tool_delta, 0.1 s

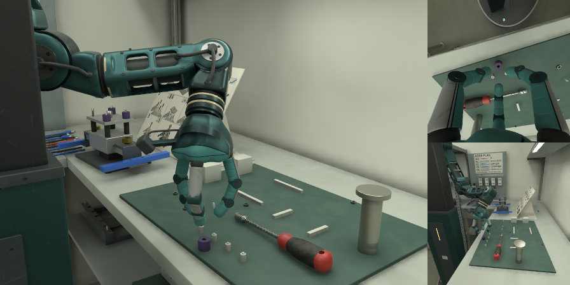R -16 283 634, 0 100 0, 21 0 98, 34, tips 0 -25 152, 21 12 152, -22 13 153. Base. Camera 361, 0 26 97, 100 0 0

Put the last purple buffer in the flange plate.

R500501505500500501499t500500500i501500501m500500500 B500500500
